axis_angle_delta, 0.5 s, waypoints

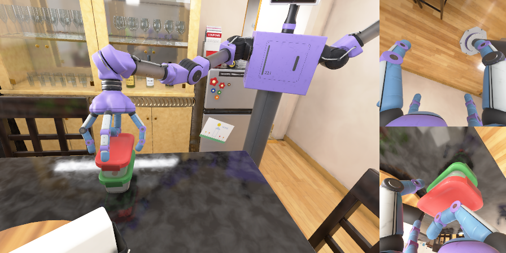R 783 -598 130, 36 16 -92, -34 94 3, 123, tips 0 -72 179, -26 0 113, 0 71 179, -110 0 179. L 444 406 292, 0 0 -100, 0 -100 0, 195, tips 0 110 179, 110 0 179, 0 -110 179, -110 0 179. Camera 1229 -282 494, -87 -15 -48, -21 98 7

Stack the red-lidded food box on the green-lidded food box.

right position: 0.0 0.0 2.2; gripper: 12.1; thumb: 0.0 0.1 0.0; index: 0.0 0.0 0.0; middle: 0.0 -0.1 0.0; ring: 0.0 0.0 0.0
